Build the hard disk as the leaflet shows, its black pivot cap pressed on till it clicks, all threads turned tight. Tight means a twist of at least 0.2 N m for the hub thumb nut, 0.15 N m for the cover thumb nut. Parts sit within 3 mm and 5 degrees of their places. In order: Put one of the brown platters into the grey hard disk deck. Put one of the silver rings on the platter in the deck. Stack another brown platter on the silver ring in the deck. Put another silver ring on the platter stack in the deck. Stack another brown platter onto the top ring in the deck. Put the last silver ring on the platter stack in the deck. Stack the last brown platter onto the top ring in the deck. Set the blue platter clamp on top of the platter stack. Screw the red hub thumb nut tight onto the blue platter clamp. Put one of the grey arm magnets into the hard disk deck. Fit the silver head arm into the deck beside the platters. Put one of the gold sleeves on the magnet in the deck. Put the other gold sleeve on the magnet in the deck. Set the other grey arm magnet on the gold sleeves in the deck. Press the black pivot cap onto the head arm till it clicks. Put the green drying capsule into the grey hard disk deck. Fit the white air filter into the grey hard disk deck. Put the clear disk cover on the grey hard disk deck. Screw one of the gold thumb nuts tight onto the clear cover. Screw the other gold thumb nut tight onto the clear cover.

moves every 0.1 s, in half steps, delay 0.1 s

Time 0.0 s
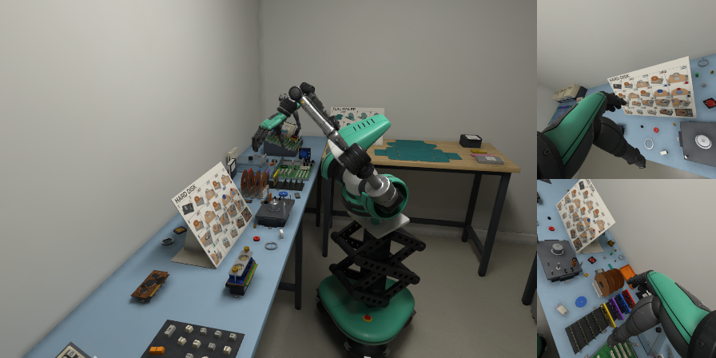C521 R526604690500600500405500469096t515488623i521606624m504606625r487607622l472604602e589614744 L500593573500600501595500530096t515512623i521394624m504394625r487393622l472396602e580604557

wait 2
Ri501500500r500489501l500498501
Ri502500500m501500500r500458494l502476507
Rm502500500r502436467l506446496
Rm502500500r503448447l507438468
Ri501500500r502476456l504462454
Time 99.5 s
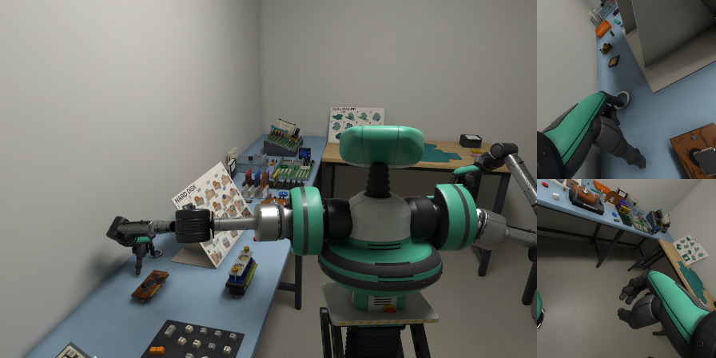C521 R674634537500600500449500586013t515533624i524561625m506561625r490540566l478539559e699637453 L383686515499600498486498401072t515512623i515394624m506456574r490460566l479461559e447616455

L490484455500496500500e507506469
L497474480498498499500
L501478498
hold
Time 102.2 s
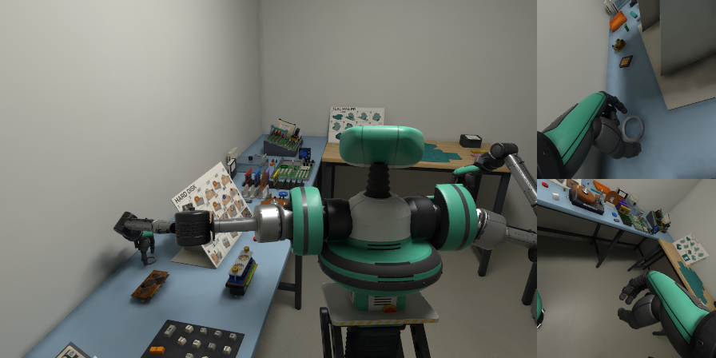C521 R674634537500600500449500586013t515533624i524561625m506561625r490540566l478539559e699637453 L383685525500600500501500400042t515492625i515414626m506456574r490460566l479461559e447617455

hold
L500506500
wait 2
L500506500500500500500
Li500499500
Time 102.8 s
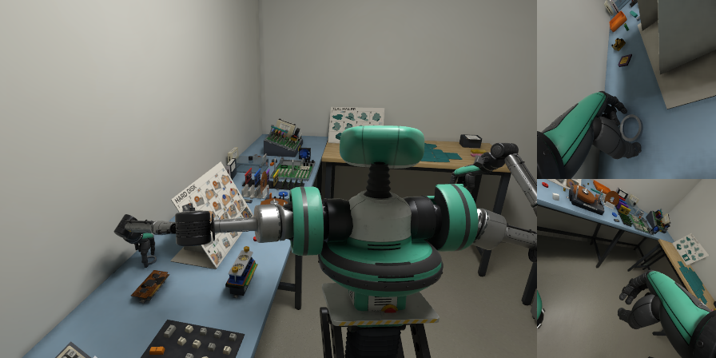C521 R675634537500600500449500586013t515533624i524561625m506561625r490540566l478539559e699637453 L383687525500600501501501400042t515492625i515415625m506456574r490460566l479461559e447617456

L500506500500500500500
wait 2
L501504498t500496500i500505500
hold
L500502500498500499500
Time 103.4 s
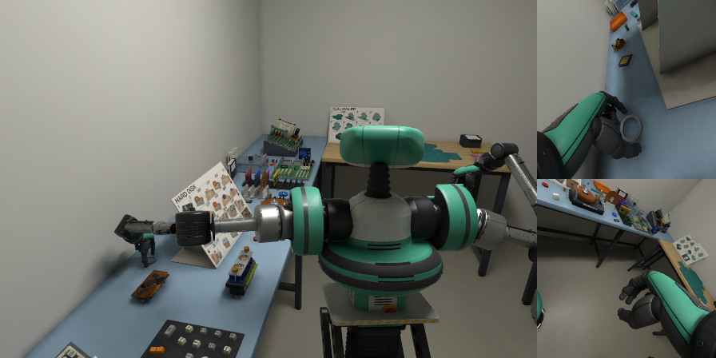C521 R675634537500600500449500586013t515533624i524561625m506561625r490540566l478539559e699637453 L383687525500600501501501400042t515492625i515415625m506456574r490460566l479461559e447617455

Li500505500
Lt500497500i500505500
Lt500497500i500505500
Lt500497500i501505500
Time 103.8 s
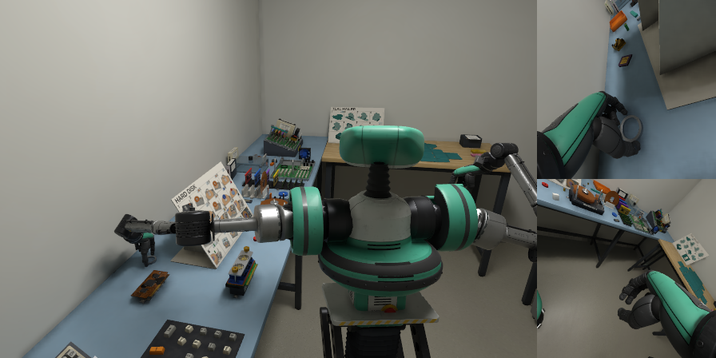C521 R674634537500600500449500586013t515533624i524561625m506561625r490540566l478539559e699637453 L383687525500600501501501400037t515489625i515418625m506456574r490460566l479461559e447617456

Lt500497500i501505500
Lt500496500i500505500
Lt500496500i500505500
Lt500496500i500505500
L499504498t500497500i500504500
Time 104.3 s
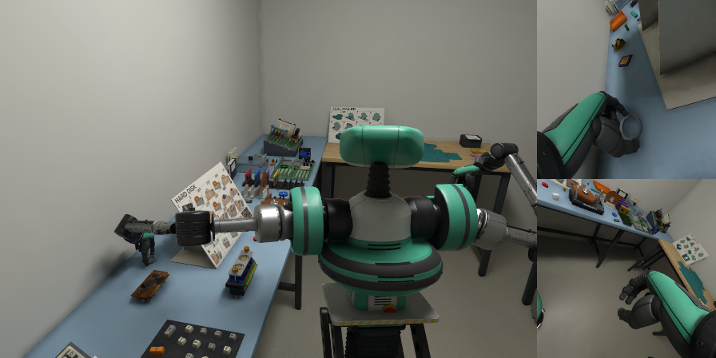C521 R675634537500600500449500586013t515533624i524561625m506561625r490540566l478539559e699637453 L384686525500600501501501400031t515485625i515422626m506456574r490460566l479461559e447617456

L499502498t500495499i501506499m500500497r500500498l500500498
L499490498r500500497
L502474494t500494499i501508499m500500497l501500497
L513456477i501506499m500500497r500500497
L526442453m500500497r500500497l500500498
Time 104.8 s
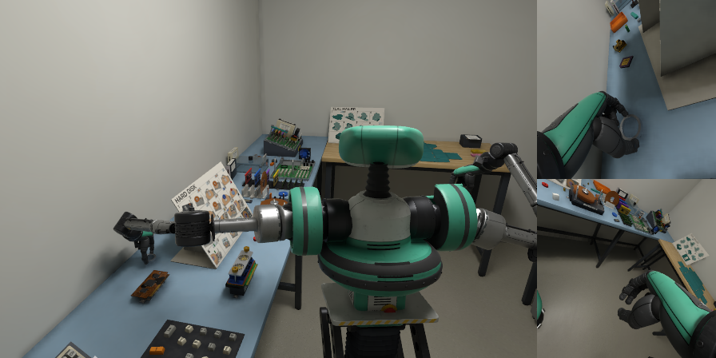C521 R674634537500600500449500586013t515533624i524561625m506561625r490540566l478539559e699637453 L384683524500600501501501400030t515485624i515423625m506456571r491460563l479461557e447616454

L537428430m500500497l500499498
L543418417
L547410418t501493500i500506500m500500498r499499498l500499498
L548404427
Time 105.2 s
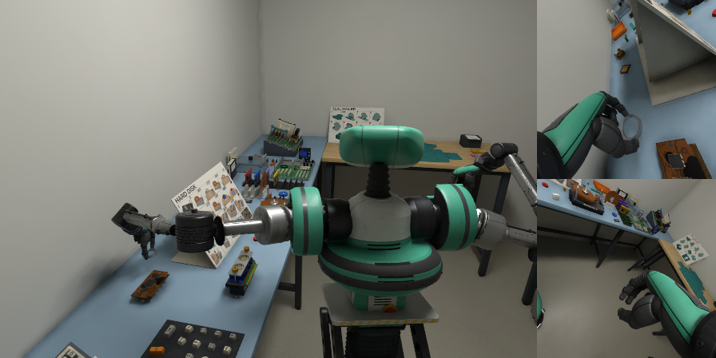C521 R674634537500600500449500586013t515533624i524561625m506561625r490540566l478539559e699637453 L392667509499600501501501400030t515485624i515423625m506456567r491460560l479460555e453609437

L553400438501504498500
L560396451501506498500
L571396471501506498500e545480451
L580398490501506496500e530510461
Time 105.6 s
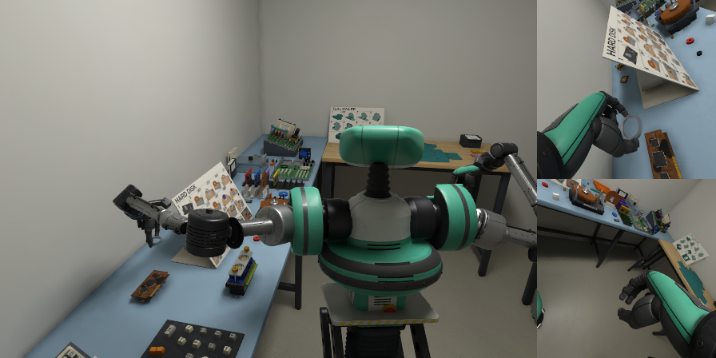C521 R674634537500600500449500586013t515533624i524561625m506561625r490540566l478539559e699637453 L404646497499600501499501400030t515485625i515423625m506456566r490459559l478460553e464601421

L587408515499508496500e512540474
L592418535499508498500e492554493
L593432554501506498500e483538508
L595442567501506498500e482508518
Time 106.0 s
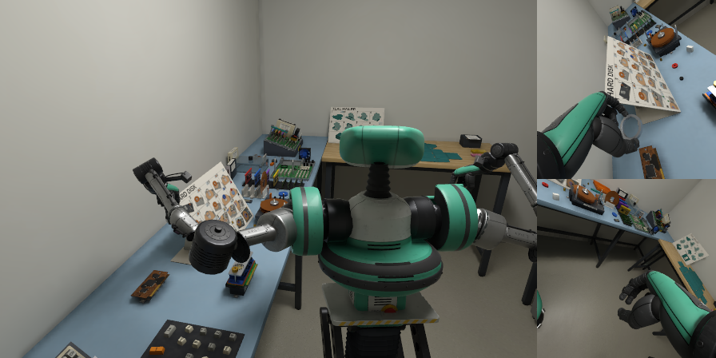C521 R674634537500600500449500586013t515533624i524561625m506561625r490540566l478539559e699637453 L423627501499600501494501400030t515485625i515423625m506456566r490459559l478460553e467606415

L596456578501506498500
L596470586501508498500
L592480591501508498500
L587490594501506498500
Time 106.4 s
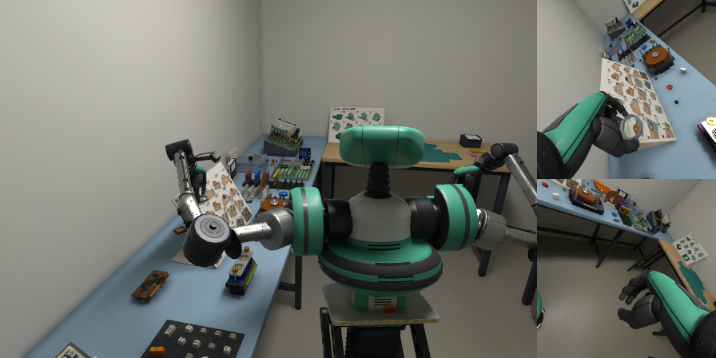C521 R675634537500600500449500586013t515533624i524561625m506561625r490540566l478539559e700637453 L443619517500600501489500401030t515485625i515423625m506456566r490459559l478460553e463605420

L584500597501506498500
L584508597500506500500
L581514601502506501500
L579522602502506499500
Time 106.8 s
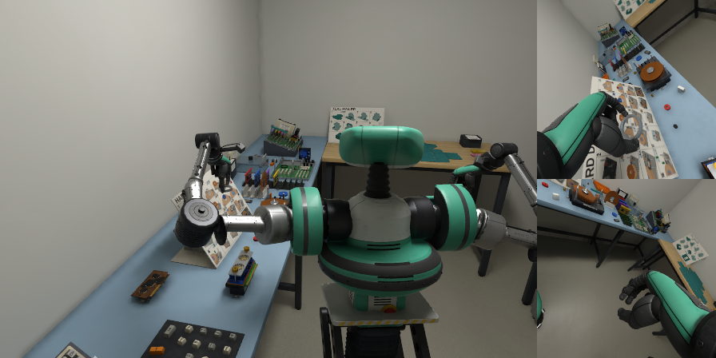C521 R674634537500600500449500586013t515533624i524561625m506561625r490540566l478539559e700637453 L462619538500600500485500401030t515485625i515423625m506456566r490459559l478460553e455602435

L577530601502508499500
L575536601502508501500
L571542602502506501500
L567548600502506501500
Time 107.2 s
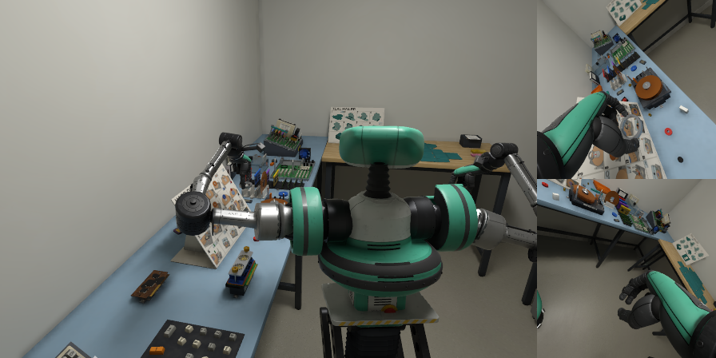C521 R674634537500600500449500586013t515533624i524561625m506561625r490540566l478539559e700637453 L478626560500600500479500402030t515485625i515423625m506456566r490459559l478460553e447608459

L565556600502506501500
L561560597502506501500
L559568592
L555574591502502501500
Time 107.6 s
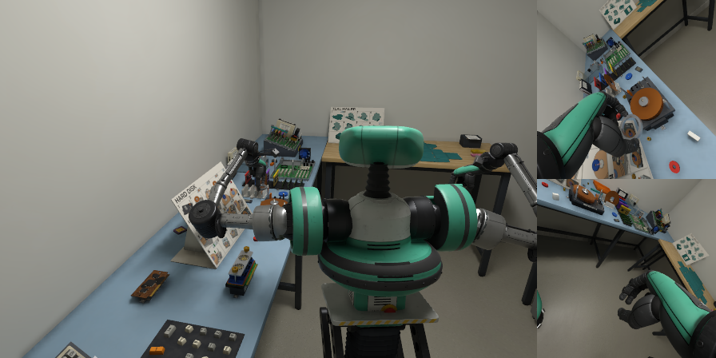C521 R674634537500600500449500586013t515533624i524561625m506561625r490540566l478539559e699637453 L491638581501600500475500403030t515485625i515423625m506456566r490459559l478460553e450628488

L550582587
L543586581
L531578565
L520562547
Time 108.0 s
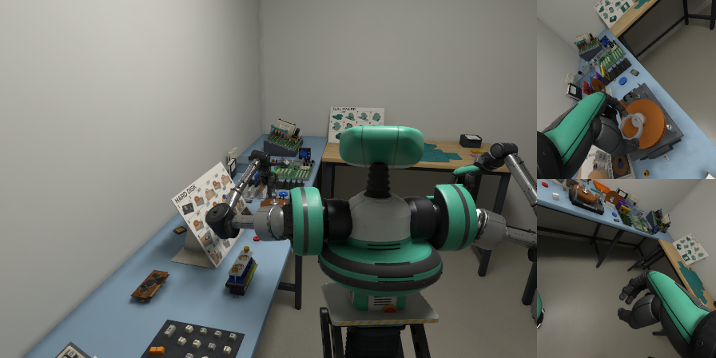C521 R674634537500600500449500586013t515533624i524561625m506561625r490540566l478539559e700637453 L502655599501600500475500403030t515485625i515423625m506456566r490459559l478460553e460638504

L507540525501500502500
L500520508
L498508499
hold
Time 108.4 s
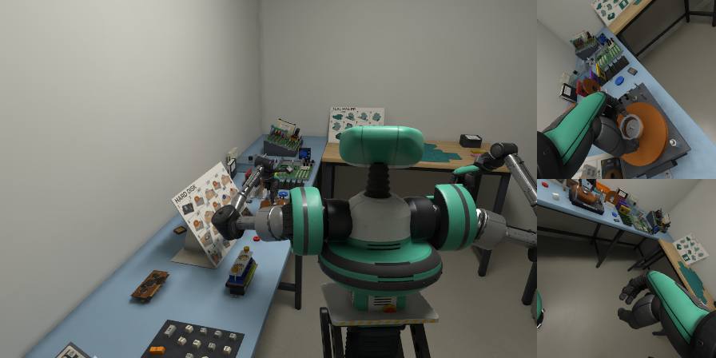C521 R674634537500600500449500586013t515533624i524561625m506561625r490540566l478539559e700637453 L504663604500600500475500403030t515485625i515423625m506456566r490459559l478460553e464642508

hold
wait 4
L499500502
L501504504
L501508504498500501500
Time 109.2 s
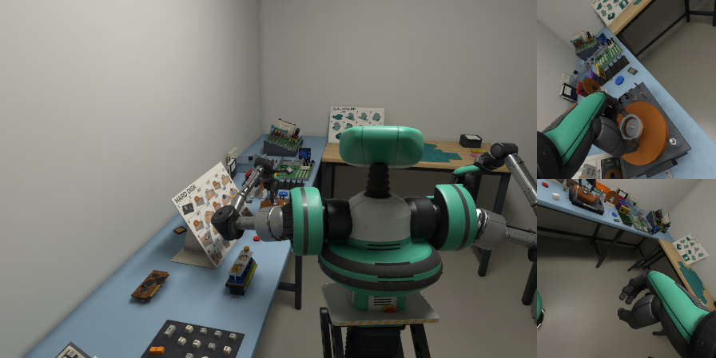C521 R674634537500600500449500586013t515533624i524561625m506561625r490540566l478539559e700637453 L504663604500600501475501403030t515485625i515423625m506456566r490459559l478460553e464642507

L499506502
L498504499500500500500
L498504499
L500506500
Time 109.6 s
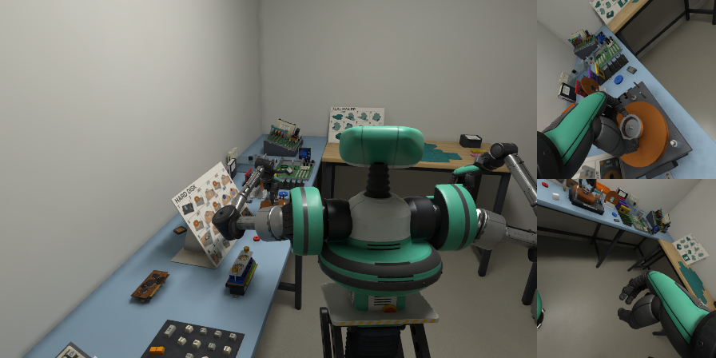C521 R674634537500600500449500586013t515533624i524561625m506561625r490540566l478539559e700637453 L504664604500600500475500403030t515485625i515423625m506456566r490459559l478460553e465642508

L500506500
L500508500
L500510500
L500510500
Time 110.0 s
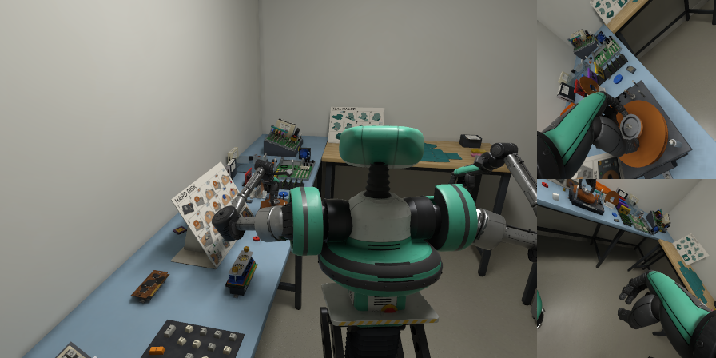C521 R674634537500600500449500586013t515533624i524561625m506561625r490540566l478539559e700637453 L504666604500600500475500403030t515485625i515423625m506456566r490459559l478460553e464643508

L500510500
L498508499
hold
hold
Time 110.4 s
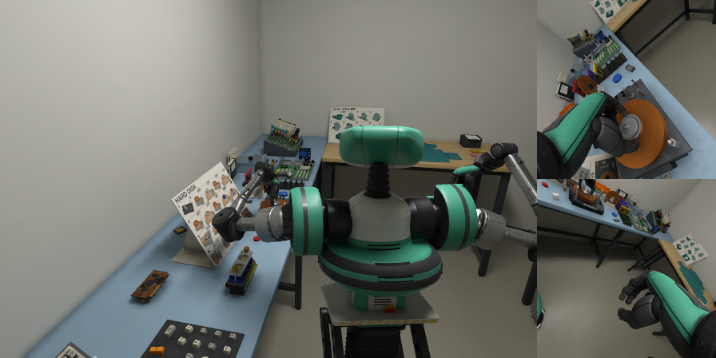C521 R674634537500600500449500586013t515533624i524561625m506561625r490540566l478539559e700637453 L504668604500600500475500403030t515485625i515423625m506456566r490459559l478460553e464644507

L500502500
hold
R498502514500504500500t500498500i500502500m500502500 Lt500497500i500503500
R497506541500512500500 Lt500499500i500500501
R496508572500522500500 Lt500501500i500499500
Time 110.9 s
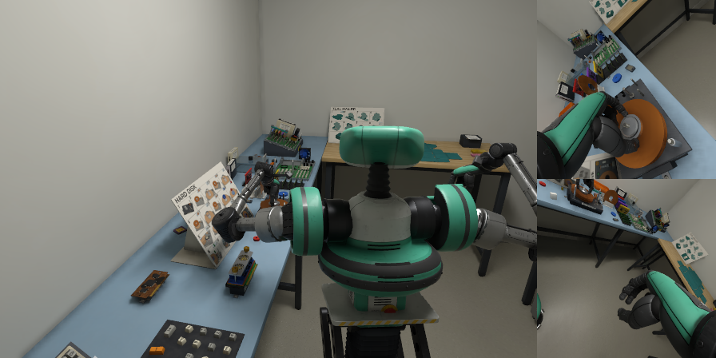C521 R674634539500600500451500587014t514532624i524562625m506561625r490540566l478539559e700637453 L504668604500600500475500403031t515485625i515423626m506456566r490459559l478460553e464644507

R494508600500530500500 Lt500502500i500498500
R491510616500534500500 Lt500502500i500498500
R491510624502536501500 L500500500t500503500i500497500
R491514624502538499500 L500486500t500504500i500494500m500500503r500500502l500500502
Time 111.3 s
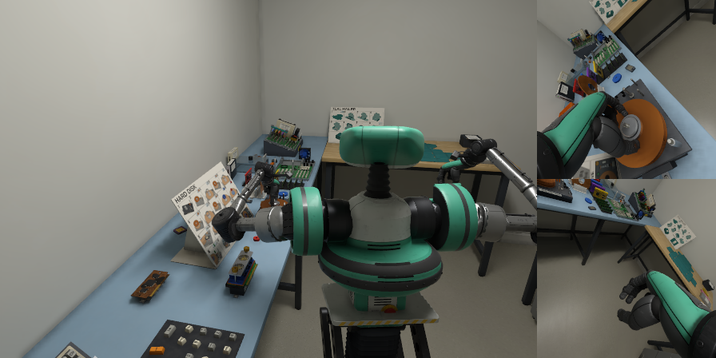C521 R673636561500600499471501596017t514531624i524563625m506563625r490540566l478539559e703626464 L504668604500600500475500403033t515487625i515422626m506456566r490459559l478460553e464644507

R490522620502538499500 L500462500t500503500i500493500m500500505r500501503l500500503
R492530600502532499500 L498432499500502500500t500501500i500497500m500500506r500502503l500500503
R495538567502526501500e489470545 L497406495500504500500m500500505r500501503e499462516
R498532535504518501500 L496390486500506500500l500500502
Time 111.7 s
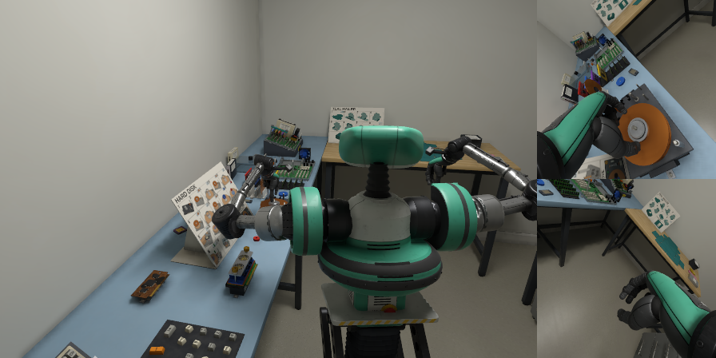C521 R671642584500600499495501600017t514531624i524563625m506563625r490540566l478539559e702613481 L503658604500600500474500403039t515490625i515416626m506456572r490461562l478460556e465641509

R501514513504508499500 L492378479500506500500i500501500r500500502
L487374471498508499500m500500501
L485376465498508499500r500499502l501500501
L480384453500508500500
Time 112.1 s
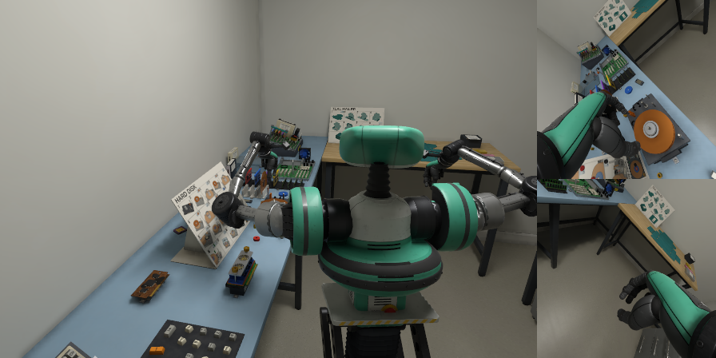C521 R671645587500600500501500600017t514531624i524563625m506563625r490540566l478539559e701611484 L501632599500600500469500405038t515490625i515416626m506457574r490461564l478460558e465632512

L475388441500506500500
L467400426500506500500l500501501
L461418412498508499500
L454444399498508499500e455472439
